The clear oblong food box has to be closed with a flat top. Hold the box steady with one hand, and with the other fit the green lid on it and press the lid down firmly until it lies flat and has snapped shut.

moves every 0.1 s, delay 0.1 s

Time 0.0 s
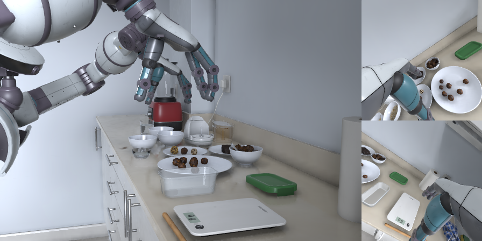C508 R496516452500600501596500528119t521486652i530630654m506630655e402504362 L488533592500600500404500473119t522514652i530370654m506370654e398518674

hold
R506500506t500501500i500499500 L499502494502502499500t500497501i500503501m500504500
R515500516t500506502i500496501m500498500 L498504485504506498500t500493501i500507501m500507500
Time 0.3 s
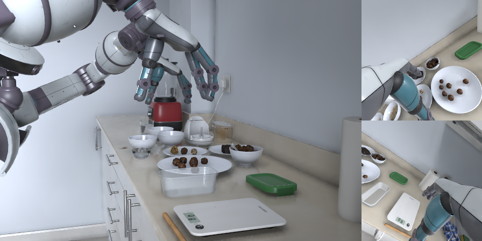C508 R496516452500600501596499528119t521486652i530629654m506630655e402504362 L488533592500600500404500473119t522514652i530370654m506370654e398518674

R525501528499500500500t500501500i500499500 L497507475507510497500t500490501i500510501m500510500
R532501537 L496510468509513497500t500494500i500504500m500505500
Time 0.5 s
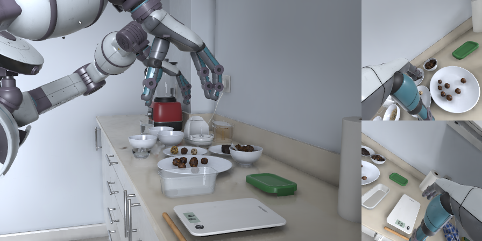C508 R499516455500600500596500528119t521488652i530628654m506630654e403499364 L488534589502600503403502476116t522510653i530374655m506374654e400518673

R537501541 L495512463510514496500t500496500i500503500m500505500
R538501542500500499500t500499500 L494512462510514496500t500496501i500502500m500502500
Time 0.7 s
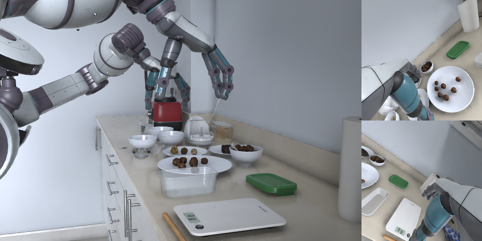C508 R505516462500600499596501528119t521489652i530627654m506629655e406488371 L487535583505599509401506485104t522504653i530380655m506379654e403518671

R538502542 L494511462510515496500t500488502i500508501m500505500e517493487
R538503542 L494511462510515496500t499500500i500501500m500501500e517491486
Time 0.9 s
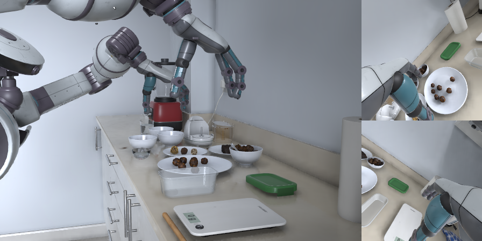C508 R515517473499600498596501528119t521487652i530628654m506628655e412479379 L486539573510598517401510499100t522502654i530381655m506381654e407517668

R537507541500500498500 L494511462509515495500t500497500i500501500m500502500
R536512541 L494512462509515495500t500506499i500497499m500499500
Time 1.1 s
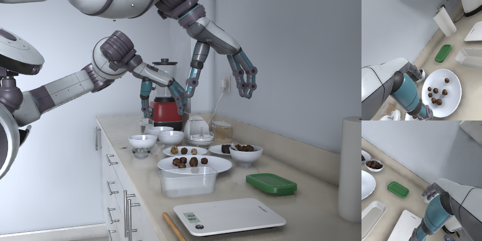C508 R523517481500600498596501528119t521488652i530628654m506628655e419472388 L484541566516596523401513511095t521498654i530384655m506383654e411514665

R535520539 L494513463510515496500
R534526537500500499500e539503530 L494512463510515496500
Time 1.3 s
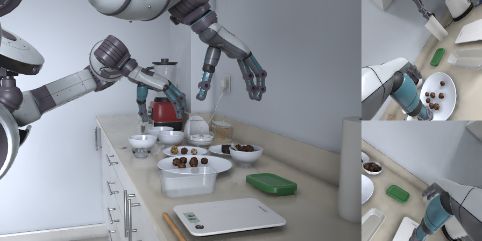C508 R531520490500600497596501528119t521488652i530628654m506628655e425468397 L483543558522593528404516522097t522500654i530383655m506382654e415514661

R532532534e544516522 L494512462510515496500
R530536533e544521519 L494512462510515496500
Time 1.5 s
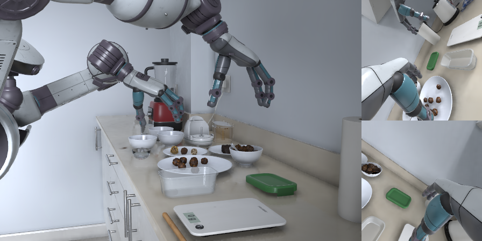C508 R538526498500600496596501528119t521488652i530628654m506628655e434467404 L482545551528590533407517534100t521502654i530382654m506382654e420512657

R529537532500500498500e542523519 L494512462510514496500
R528537532e541527520 L493512463509515496500
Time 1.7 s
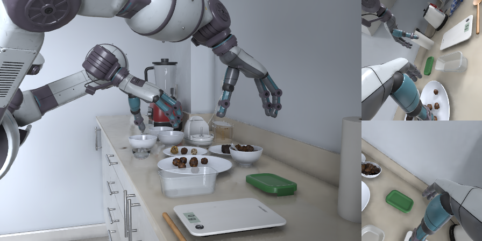C508 R544534504500600496596501528119t521488652i530628654m506628655e443471409 L481548543534587536412516545100t521502654i530382654m506382654e424511652

R528537532e540528522 L493512464509515496500
R529537532500500499500e539530523 L493512464510515496500
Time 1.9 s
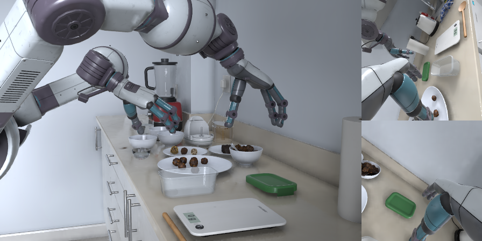C508 R550541511500600495596501528119t521488652i530628654m506628655e452476413 L480550535541583538418515555100t521502654i530382654m506382654e429509646

R528537531e538533523 L493512463510515495500
R526539528e535535522 L493513463510515495500
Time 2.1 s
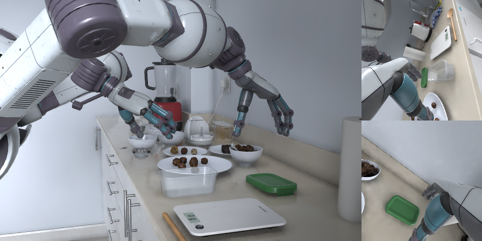C508 R556549517500600495596501528119t521488652i530628654m506628655e460482419 L479553528548578540425513565100t521502654i530382654m506382654e433508641

R522540524500500499500e530536517 L494512464510515496500
R516542518e523531513 L494513465510515496500
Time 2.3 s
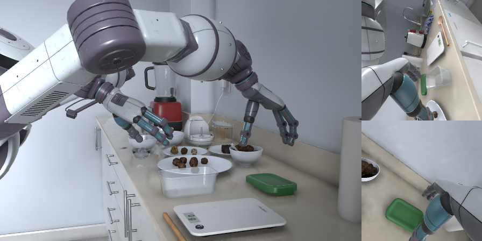C508 R561557523500600495596501528119t521488652i530628654m506628655e467489424 L477555520555573540433510573100t521502654i530382654m506382654e437507634

R510539510e515521509 L495514466509515496500
R504531504e507512503 L496516468510515496500
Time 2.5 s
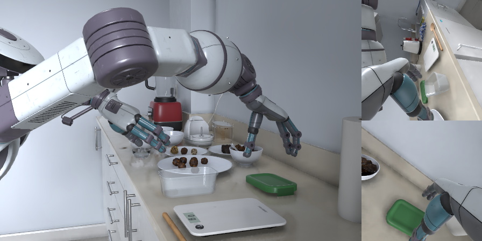C508 R564566526500600494596501528119t521488652i530628654m506628655e473496427 L477558513561569539441507581100t521502654i530382654m506382654e440505628

R500518501e503506500 L500521475510514496500
R499507499500500499500e501503499 L505529484509514496500
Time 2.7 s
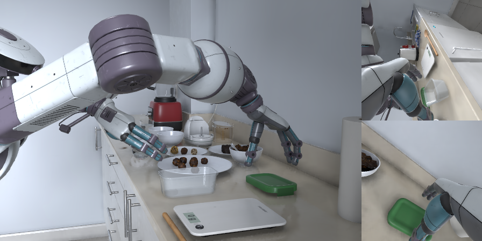C508 R565572527501600494596501528119t521488652i530628654m506628655e475499428 L476561506567564537450502587100t521502654i530382654m506382654e443505622

R500500500 L509530494507512497500
L509526501505508498500
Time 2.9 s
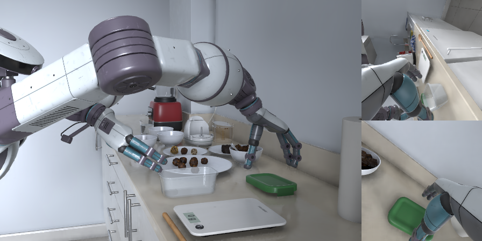C508 R565572527501600494596500528119t521488652i530628654m506628655e475500428 L477566503571560536456498590100t521502654i530382654m506382654e445507619

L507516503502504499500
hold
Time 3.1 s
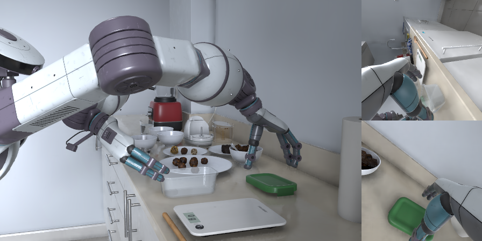C508 R565572527501600494596500528119t521488652i530628654m506628655e475500428 L480572504575557533463495593100t521502654i530382654m506382654e446509620

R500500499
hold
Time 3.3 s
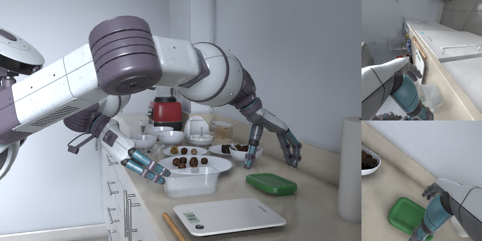C508 R565572527502600494596500528119t521488652i530628654m506628655e475500428 L480573504575557533463495593100t521502654i530382654m506382654e446511621

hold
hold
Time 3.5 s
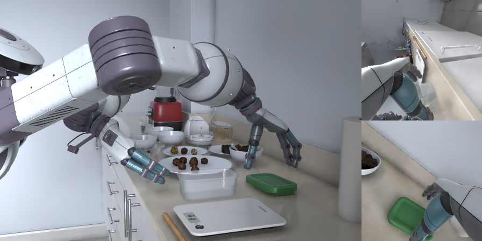C508 R565572527502600494596500528119t521488652i530628654m506628655e475500428 L480573504575557533463495593100t521502654i530382654m506382654e446511621

R501500500 L507500497
R502499499500501500500 L515501494500501500500
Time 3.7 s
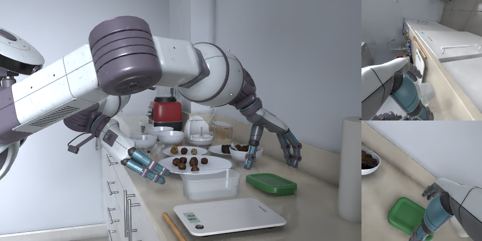C508 R565572527502600494596500528119t521488652i530628654m506628655e475500428 L480573504575557533463495593100t521502654i530382654m506382654e446511621

L524501491
L528501489500501500500
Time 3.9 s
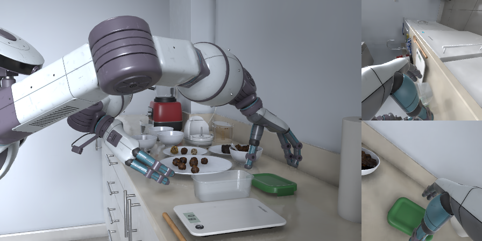C508 R565572527501600494596500527119t521488652i530628654m506628655e475500428 L484573502575557532464495593100t521502654i530382654m506382654e447511620

L524501490
L517501493500501500500
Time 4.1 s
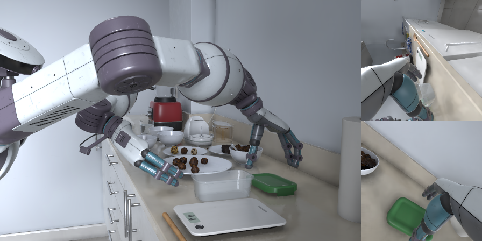C508 R566572527501600494596500527119t521488652i530628654m506628655e475500428 L490573499575557532464495593100t521502654i530382654m506382654e448512619

L509500497
L503500499
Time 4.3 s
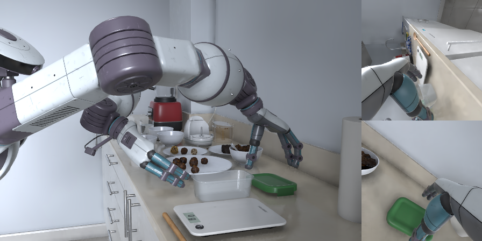C508 R566572527501600494596500527119t521488652i530628654m506628655e475500428 L493573498575557532465494593100t521502654i530382654m506382654e449513617

hold
hold
R500508500t500501501i500498501m500498500 L513510496
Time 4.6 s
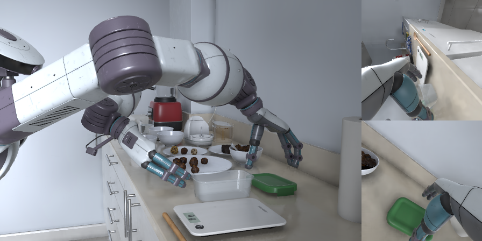C508 R566572527501600494596500527119t521488652i530628654m506628655e475500428 L494573498576557532465495593100t521502654i530382654m506382654e449513617

R500515500t500503501i500496501m500499500 L527519493
R500523499t500508502i500493502m500496500 L538523498500501500500
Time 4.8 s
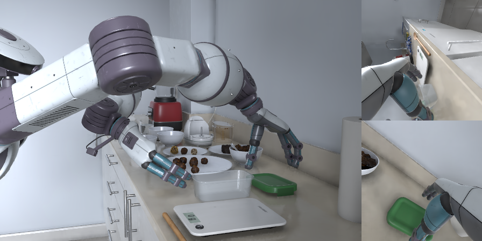C508 R566572526502600494596500527119t521488652i530628654m506628655e475500428 L494573498576557532465495594100t521502654i530382654m506382654e449514617

R501524499t500501500i500499500m500499500 L539518506500502500500i500502500m500502500
R500522499t500499500i500502500 L530513512500503500500t500496500i500506500m500505500
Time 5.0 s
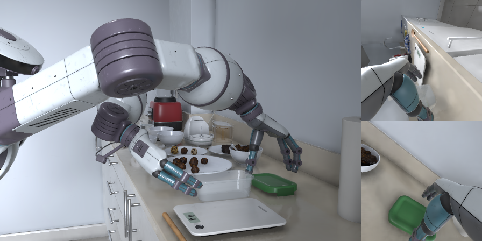C508 R566577527501600494596500527114t521491653i530624655m506627654e476501428 L503579496576557532465494594100t521502654i530382654m506382654e451518616

R499517500500499500500t500496499 L519509512499504499500m500505500
R499514499e504512497 L509510509m500504500e495503511
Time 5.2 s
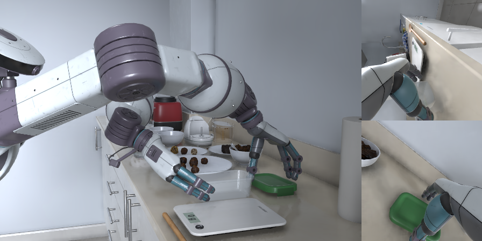C508 R566581526501600494596500527111t521493654i530624655m506626654e477503428 L509582498576558531466494594099t521502654i530383654m506383654e451520618

R500511499e504513496 L504512506500502500500m500501500e497497506
R500507499e503510497 L501508502t500495500i500505500m500502500e497496502
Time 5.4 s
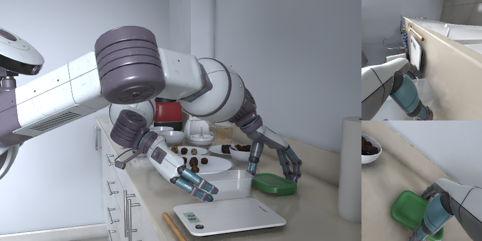C508 R566585526501600494596500528116t521490653i530626655m506626655e477505428 L512584500577557528469495595092t522499654i530387654m506386654e450522620

Re501504499 L500503500500501500500t500488501i500509501m500505500
R500504500 Lt500482501i501513501m500507500
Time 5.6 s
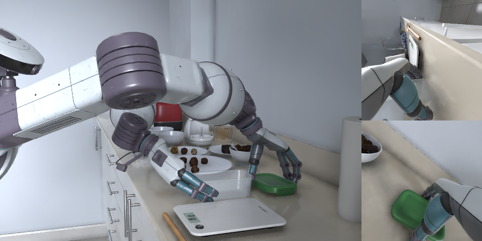C508 R566586526502600494596500528116t521490653i530626655m506626654e478507427 L512586501577557527470495595090t522497654i529388654m506387654e449521621

Lt500503499i501498500m500499500
L501502501i502493500
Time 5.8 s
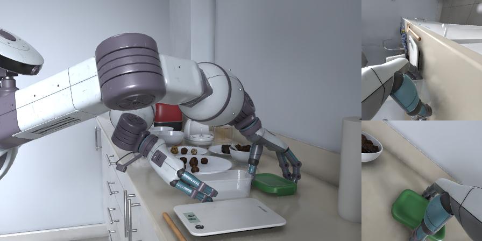C508 R565586526503600494596499528116t521490653i530626655m506626654e478507427 L512586501578557527470496595075t522488654i529394655m506391654e449521621

R501503499t500503501m500497501 Lt500506499i501499500m500501500
R501500499t500507501i500496500m500493501 L501500500t500495500i501504500m500505500e499491497
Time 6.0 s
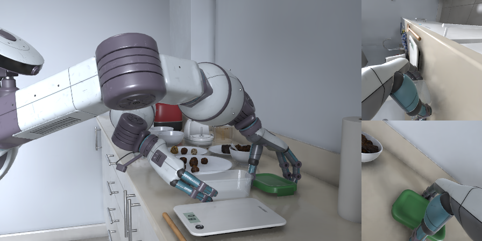C508 R565586526503600494596499528116t521490653i530626655m506626654e478507427 L512586501578557527470496595082t522493654i529392655m506389654e449521621

R501497499t500510500i500493500m500490500 L501499500t500488501i501509500m500507500e498486497
R501497499t500510500i500491500m500488500 Lt500488500i501509500m500505500e499490496
